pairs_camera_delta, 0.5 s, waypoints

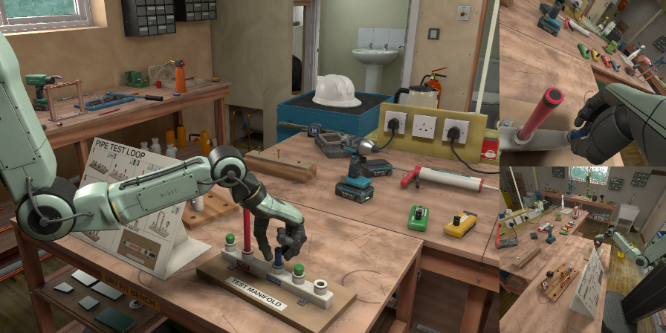R 64 196 1005, 0 95 32, 94 -12 33, 21, tips 20 35 149, 31 74 150, 7 76 150, -13 50 71. Base. Camera 1516, -2 -93 -37

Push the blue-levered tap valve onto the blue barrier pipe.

position x=+0 y=-14 z=-6 grip=+20 thumb thumb_x=+0 thumb_y=-11 thumb_z=+0 index index_x=-1 index_y=+13 index_z=+0 middle middle_x=+1 middle_y=+12 middle_z=+0 ring ring_x=+0 ring_y=-2 ring_z=+8 | base forward=+0 left=+0 turn_left=+0.0
